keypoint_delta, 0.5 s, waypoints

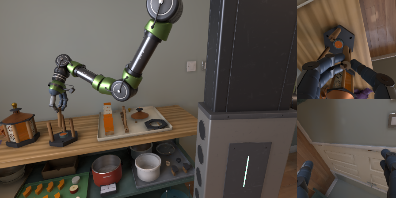R 551 240 1068, 8 54 84, 6 -84 53, 126, tips 0 -75 146, 12 74 147, -12 74 147. L -473 273 791, -17 98 8, -17 5 -98, 9, tips 0 14 145, 12 -12 146, -12 -12 146. Base. Camera 487, -1 29 96, 100 3 0

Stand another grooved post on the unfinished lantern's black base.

R500500500500500500501500500i500500500m500500500 L463556500546504496548506477t500494498i500506498m500505498
